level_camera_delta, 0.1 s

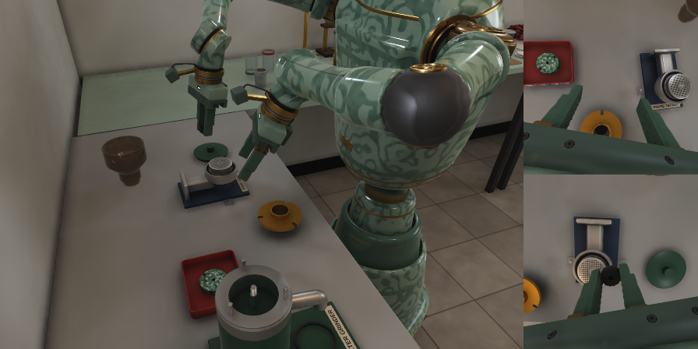R -146 440 853, -15 99 -7, -57 -3 82, 24. L -38 421 663, -50 87 -1, -3 0 100, 74. Base. Camera 604, -1 56 83, 100 1 0

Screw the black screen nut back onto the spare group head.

R525522479506489491494 L513501471500494500500 B500500500
